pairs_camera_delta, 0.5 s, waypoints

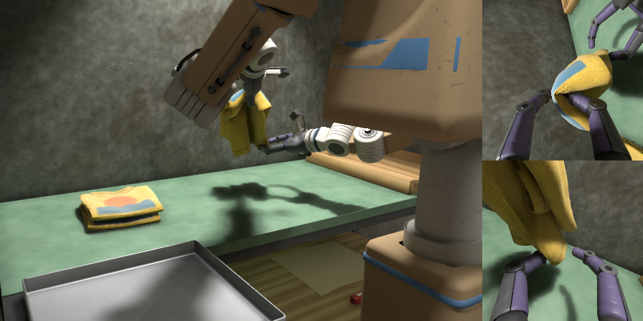R 74 -46 1214, -71 3 70, 64 -40 66, 29, tips 0 -23 146, 0 23 147. L 17 -169 1126, -7 29 96, 8 96 -28, 2, tips 0 6 147, 0 -12 147. Base. Camera 1175, 1 -97 -24

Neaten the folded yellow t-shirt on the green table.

R: position x=-4 y=-8 z=-2 rotation rx=+13.4 ry=-0.4 rz=-13.4 grip=-18 thumb thumb_x=+0 thumb_y=+10 thumb_z=+0 index index_x=+0 index_y=-9 index_z=+0 | L: position x=+1 y=+0 z=+0 grip=-2 thumb thumb_x=+0 thumb_y=-21 thumb_z=-12 index index_x=+0 index_y=+31 index_z=-17 | base forward=+0 left=+0 turn_left=+0.0
